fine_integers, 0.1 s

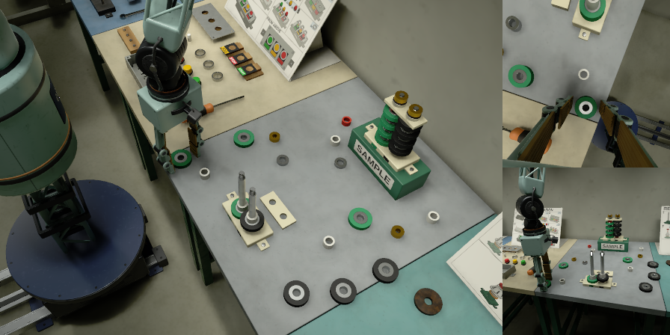R 364 -290 26, 0 0 -100, -98 -20 0, 70. Camera 159 -1014 970, 29 52 -81, 87 -49 0
36356,-28974,2590,24382,-19809,6,6972

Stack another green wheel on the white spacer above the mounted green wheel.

36357,-28977,2590,24381,-19808,16,4570
